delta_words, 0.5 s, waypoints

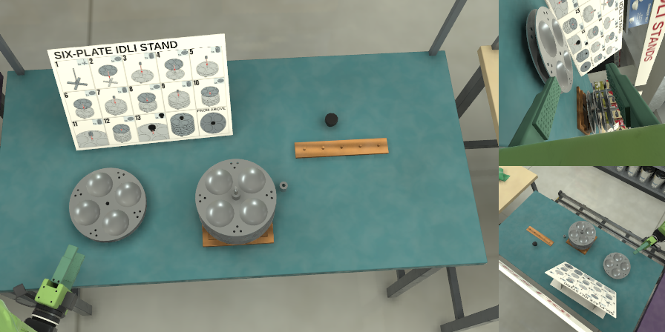R -395 1402 315, 32 6 95, 2 -100 5, 60. Base. Camera 1497, 1 93 36, 100 -1 0

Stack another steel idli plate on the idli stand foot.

R right 10 down 35 away 31 tipaway 0 B500500500
